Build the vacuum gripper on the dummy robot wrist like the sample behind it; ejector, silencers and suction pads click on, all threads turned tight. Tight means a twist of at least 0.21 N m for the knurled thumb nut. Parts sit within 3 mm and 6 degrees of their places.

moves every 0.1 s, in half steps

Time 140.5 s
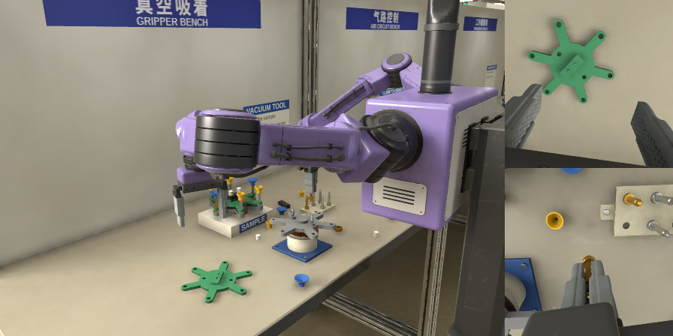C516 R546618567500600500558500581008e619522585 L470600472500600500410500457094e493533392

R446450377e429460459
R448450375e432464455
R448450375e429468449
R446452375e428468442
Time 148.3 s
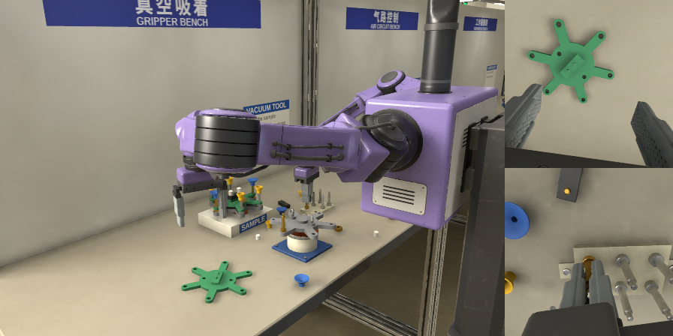C516 R547635591500600500558500581008e618536588 L470600472500600500410500457094e493533392

R502428472e523462499
R504418442e523454497
R505426407
R508440383
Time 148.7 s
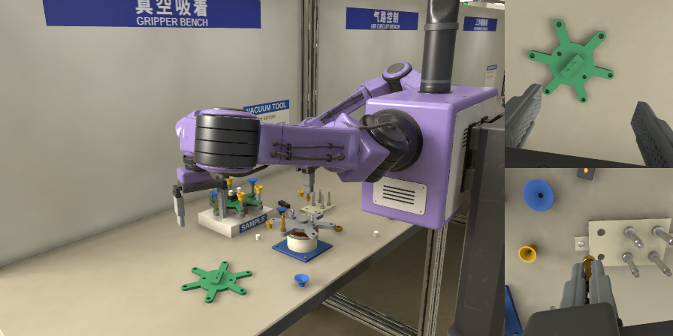C516 R547623582500600500558500581008e621529588 L470600472500600500410500457094e493533392

R509454369
R510458363e482454480
R508460361e474456476
R510462361e469458473
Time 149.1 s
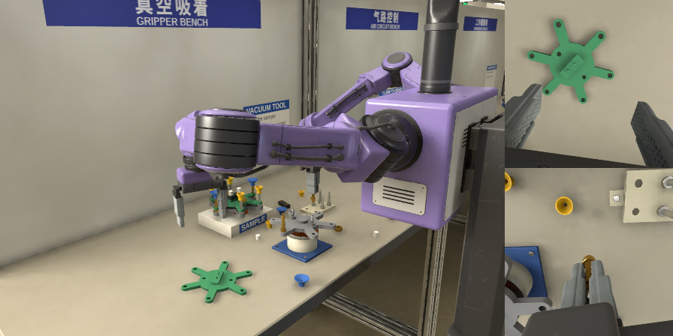C516 R549616561500600500558500581008e619521585 L470600472500600500410500457094e493533392

R510464363e459458469
R510470371e456460466
R507486395e457472471
R506506424e462488478
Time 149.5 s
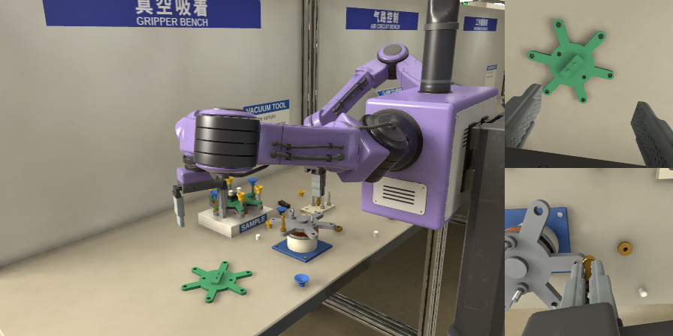C516 R550612541500600500558500581008e612515579 L470600471500600500410500457094e493533392

R503512456
hold
hold
hold
